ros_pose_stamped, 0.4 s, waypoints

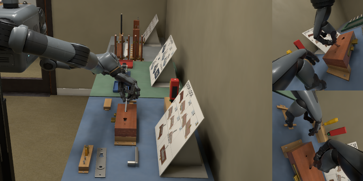R 531 165 128, 2 -46 -89, 95 29 -13, 0, tips 17 39 123, 24 52 123, 6 55 124, -13 40 60. L 547 292 89, 17 -31 -93, -76 56 -33, 64, tips 17 -6 124, 27 -87 125, 6 -87 124, -13 -40 67. Base. Camera 586 -1481 826, 0 93 -37, 100 1 3
right_pose: {position: {x: 0.5311, y: 0.1650, z: 0.1280}, orientation: {x: 0.566, y: 0.790, z: -0.185, w: 0.147}}
right_gripper: {position: 0.0000}
right_thumb: {thumb_x: 0.0174, thumb_y: 0.0390, thumb_z: 0.1228}
right_index: {index_x: 0.0240, index_y: 0.0524, index_z: 0.1232}
right_middle: {middle_x: 0.0056, middle_y: 0.0553, middle_z: 0.1244}
right_ring: {ring_x: -0.0133, ring_y: 0.0403, ring_z: 0.0596}
left_pose: {position: {x: 0.5468, y: 0.2922, z: 0.0893}, orientation: {x: -0.430, y: 0.884, z: -0.183, w: 0.010}}
left_gripper: {position: 0.0642}
left_thumb: {thumb_x: 0.0168, thumb_y: -0.0062, thumb_z: 0.1236}
left_index: {index_x: 0.0272, index_y: -0.0868, index_z: 0.1247}
left_middle: {middle_x: 0.0056, middle_y: -0.0871, middle_z: 0.1243}
left_ring: {ring_x: -0.0131, ring_y: -0.0403, ring_z: 0.0670}
base: {forward: 0.0000, left: 0.0000, turn_left: 0.000}

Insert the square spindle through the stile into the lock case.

right_pose: {position: {x: 0.5310, y: 0.1708, z: 0.1475}, orientation: {x: 0.563, y: 0.801, z: -0.160, w: 0.127}}
right_thumb: {thumb_x: 0.0174, thumb_y: 0.0430, thumb_z: 0.1218}
right_index: {index_x: 0.0240, index_y: 0.0508, index_z: 0.1227}
right_middle: {middle_x: 0.0056, middle_y: 0.0495, middle_z: 0.1216}
right_ring: {ring_x: -0.0132, ring_y: 0.0413, ring_z: 0.0575}
left_pose: {position: {x: 0.5467, y: 0.2923, z: 0.0894}, orientation: {x: -0.430, y: 0.884, z: -0.183, w: 0.010}}
left_gripper: {position: 0.0644}
left_thumb: {thumb_x: 0.0169, thumb_y: -0.0060, thumb_z: 0.1236}
left_index: {index_x: 0.0273, index_y: -0.0867, index_z: 0.1246}
left_middle: {middle_x: 0.0056, middle_y: -0.0875, middle_z: 0.1243}
left_ring: {ring_x: -0.0131, ring_y: -0.0402, ring_z: 0.0670}
